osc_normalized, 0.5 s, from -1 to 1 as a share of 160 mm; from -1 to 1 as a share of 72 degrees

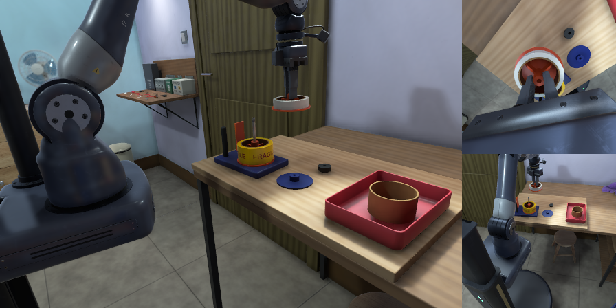R 590 45 1010, 1 0 -100, -24 -97 0, 19. Base. Camera 118 -603 1134, 37 86 -34, 90 -42 -8

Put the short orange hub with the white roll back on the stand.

[-0.532, 0.065, 0.107, 0.001, 0.004, 0.000, 1.00, 0.000, 0.000, 0.000]
